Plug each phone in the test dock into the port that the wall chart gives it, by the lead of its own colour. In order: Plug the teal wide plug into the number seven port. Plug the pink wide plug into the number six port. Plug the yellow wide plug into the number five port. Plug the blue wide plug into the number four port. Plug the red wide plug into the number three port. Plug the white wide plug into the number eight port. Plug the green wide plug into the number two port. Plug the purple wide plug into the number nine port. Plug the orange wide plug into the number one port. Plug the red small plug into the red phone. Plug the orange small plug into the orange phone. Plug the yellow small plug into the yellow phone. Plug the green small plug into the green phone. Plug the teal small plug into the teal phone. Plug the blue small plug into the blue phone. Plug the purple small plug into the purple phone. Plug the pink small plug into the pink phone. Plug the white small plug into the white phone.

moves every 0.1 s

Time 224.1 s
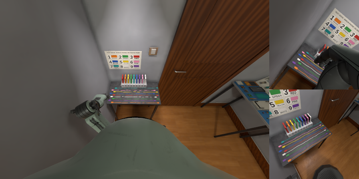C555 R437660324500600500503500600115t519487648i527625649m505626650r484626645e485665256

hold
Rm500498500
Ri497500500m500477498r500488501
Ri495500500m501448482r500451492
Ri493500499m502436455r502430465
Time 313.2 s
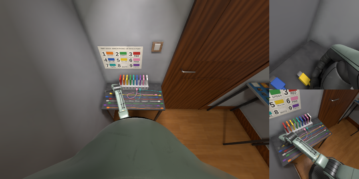C555 R439718392476597493486504599000t522545628i525561630m507552590r486549580e486658285

R499493499i500498499
R500491499t501505500
R500490500t501505500
R500491500
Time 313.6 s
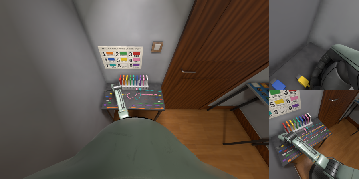C555 R439714392476597493486503599000t522548630i525562631m507552590r486549580e486658284

R500494500t500502499i500499499
R500497500t501501498m500500499r500500499
Ri501499499m500500498r500500498
Rt501502498i501498498m500500497r500500497
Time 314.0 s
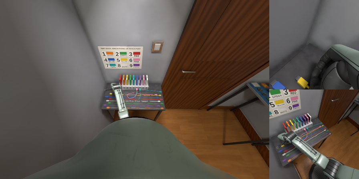C555 R439712392476597493486504599000t522547629i525563631m508552589r486549579e486658284

Rr500500497
R502495499499500500500t501501499i500500499m500500498
R505486497497500500500t500495500i499507500m500500501r500500501
R505486497t500489500i498513500m500500502r500500503
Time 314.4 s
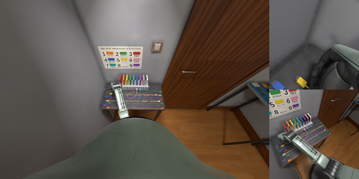C555 R440710391476597491486506599000t522547628i525564631m508552587r486549577e487658285

R502493498499499499500t500488501i498514500m500500503
Rt500492500
R500500501
hold
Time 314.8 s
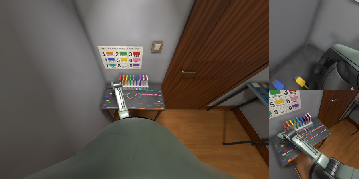C555 R440708391477597490485506599011t522536629i524578631m508552589r486549579e487658285

R498505498500501501500t500501500i500499500
R493513495500502501500t500504499i500497499m500500497r500500497
R492518494500502500500t501500500i500501500m501500500r500500501
R495516496t500502499i500499499m500500499r500500499
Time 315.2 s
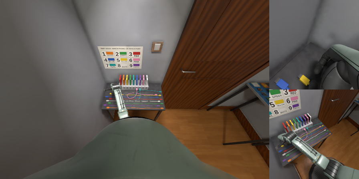C555 R438713389477597491487507599008t522538628i524577630m508552588r486549578e486658284

R498514498t500502499i500498499m500500497r500500497
R500514499
R501510499m500500496r500500497
Rt500497502i500502501m500500503r500500504
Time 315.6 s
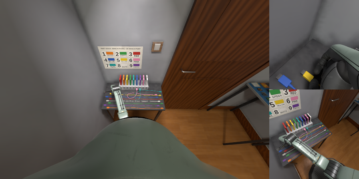C555 R437717389476597491487506599005t523540626i524575629m508552585r486549575e486658283

R500504500t500496503m500499504
Rt500497503i500500501m500500505
Rt499501503i500496501
Rm500501501
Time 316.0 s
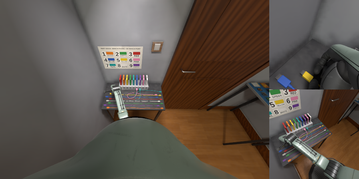C555 R437717389476597491487506599005t523539626i524575631m508552589r486549580e486658284

Rt499502502i500495500
Ri501494500
Ri501494500
Rt500496502i501495500
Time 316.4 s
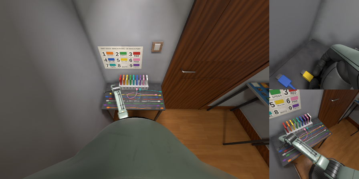C555 R437717389476597491487506599000t522541627i525569631m508552590r486549580e486658284

Ri501494500
Rt500498502i500499499
Rt500501501i500498498m500500498r500500498
Rt500502501m500500496r500500496
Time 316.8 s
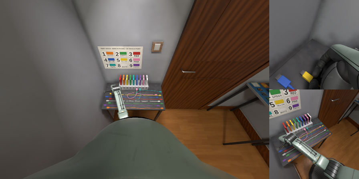C555 R437717389476597491488506599000t523540626i525566631m508552589r486549579e486658284

R499501499t500502501i500497499
R499497499t500502501m500500496r500500497
R500494499t500503500i501496498m500500496r500500497
R500491500t500503500m500500496r500500497
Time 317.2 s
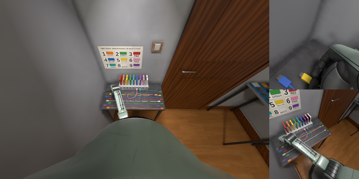C555 R437716389477597491488507599000t523542627i525563629m508553584r486549575e486658283

R500490500i500498500m500500496r500501497
R500491500t500500501i500501502m500500507r500500506
Rt500503501i500501502
Rt500504501
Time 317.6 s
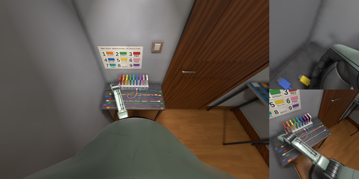C555 R437713389477597491488506599000t523544628i526563630m508552587r486549578e486658283

Rt500505500
Rt500505500
Rt500501499i500498499
R502497499m500500499
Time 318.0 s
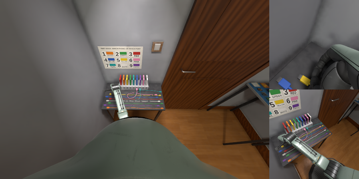C555 R437713389477597491487506599000t522548629i525564631m508553589r486549579e486658283

R509489497t500496499i499502499
R513485495t500491502i499510500m499500500
R508490497t500489502i498514500m500500501
R503497499t500492500
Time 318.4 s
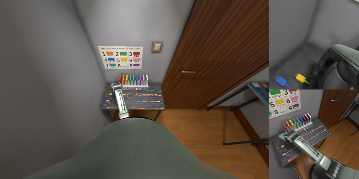C555 R441708387476597491488506599003t522540630i524572631m508553589r486549579e488659281

hold
hold
R493507502500496500500i500499500
R488514502500492500500i500499500
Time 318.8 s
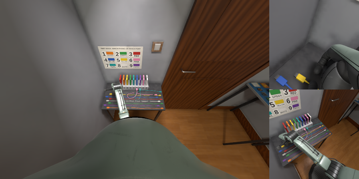C555 R440709388477597490485506599010t522536628i523577631m508553590r486549579e487659282

R489516502500492500500
R492516502500495500500t500501500
R496515500500498500500
R499513499
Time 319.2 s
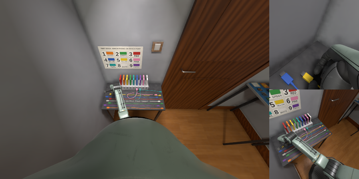C555 R437716388478597488477507597009t522536628i523576631m508553589r486549579e486658285

R500508500
hold
hold
Ri500499501
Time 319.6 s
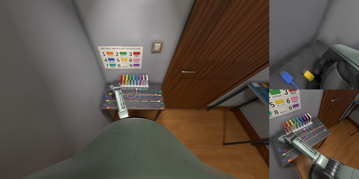C555 R436718389478597489477506597008t522537628i524575630m508553590r486549579e486658285

Rt500504500i500496501
hold
Ri501496500
Rt500503500i501496500
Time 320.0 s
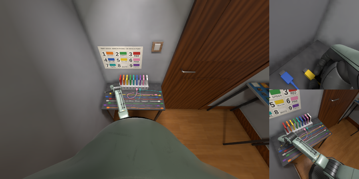C555 R436718389478597489477506597003t522540629i524572630m508553590r486549579e486658285

Rt500498500i500501500
Rt500500499i500499500m500500499r500500499
Rt500501498i500498499m500499496r500500496
Rt500503499i500497500
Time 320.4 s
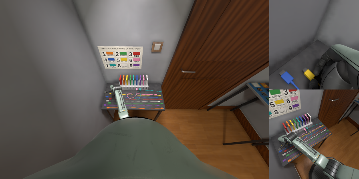C555 R436718389478597489477506597002t522540628i525570629m508552588r486549578e486658285

R500498499m500500496r500500496
R500494498m500500496r500500497
R500492499i500497499m500500496r500500497
R500491500i500498499m500500496r500501497
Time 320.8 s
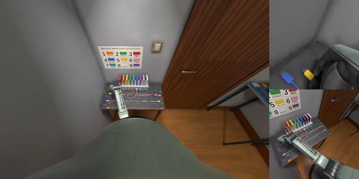C555 R436716388478597488477507597001t522540628i524570630m508552583r486549573e486658284

R500491501m500501498
R500491501m500501500r500501500
R500494500
hold
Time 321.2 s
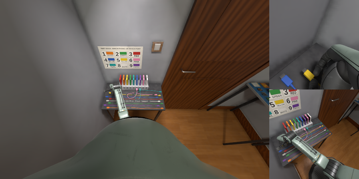C555 R436713388478597488477507597002t522540628i524570630m508553581r486550572e486658284

hold
hold
hold
R506487495
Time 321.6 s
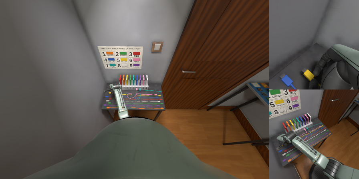C555 R436713388478597488477507597002t522540628i524570630m508553581r486550572e486658284

R513473488i500497499
R519464484500501500500t501503499m500500499r500500499
R523462483499504500500t501504498i501496498m500500498r500500498
R526469486499510500500t501505498i501495498m500500497r500501497
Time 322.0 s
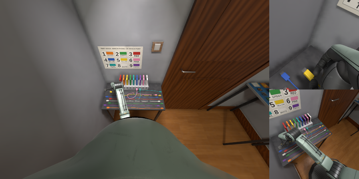C555 R444698382477597489480506598002t522540628i524569630m508553580r486550571e489661279

R528478490499515500500t500506498m500500497r500501497
R528488493499517499500t500507497i501494497m500501497
R526493495500518499500r500501498
R523497497500518499500t501507497
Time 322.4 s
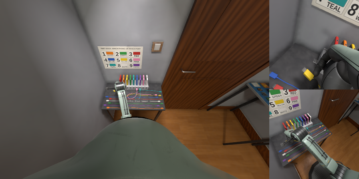C555 R456691379476597496505506600002t522541629i524569630m508554577r486551568e492663272

R522499499499517499500t501508497i501493497m500500499
R522500500499518499500
R522501499500518499500
R521501499500518499500
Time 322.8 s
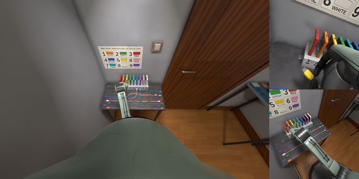C555 R465691378476597502531506595001t522541629i524569631m508554576r486552567e493664268

R521501499500518499500
R520501500500518499500
R520501500500518499500
R520501500500517499500
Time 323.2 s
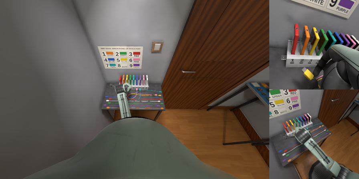C555 R475691378478597508556506582001t522541629i524569631m508554576r486552567e493664267

R521501500500517499500
R521502500501518499500
R520504501500518499500t501507497
R520507501500518499500i502492496
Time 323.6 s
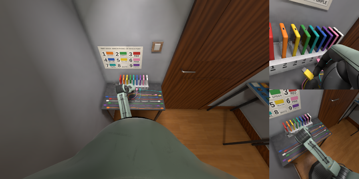C555 R484693379481597514576505564001t522541629i524569631m508554576r486552567e493664268

R520509503500518499500
R520515505500517499500i501493497
R519520506500517499500t501506497i501494497
R517526508500515499500i501495497
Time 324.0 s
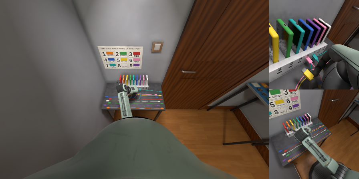C555 R493699381486597519591505541001t522541629i524569631m508554576r486552567e493663272

R514529510500513499500
R510523511500509499500
R505513513500505500500
R503506514500503500500t501507497i501494497
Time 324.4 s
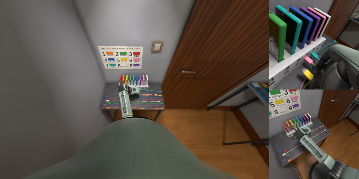C555 R498709386490597520596504528002t522541629i525569631m508554576r486552567e492661277

R501502513t501508496i501493496
R500501508i501493497
Rt500505498i500496498
Rm500500501r500499501
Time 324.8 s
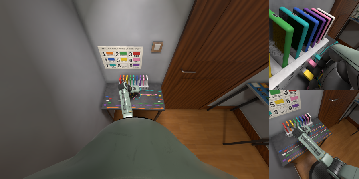C555 R498709390490597521596504527002t522541629i525569631m508554576r486552567e492660281

Rm500500502
Rr500499502
R500500500
R500500500499500500500
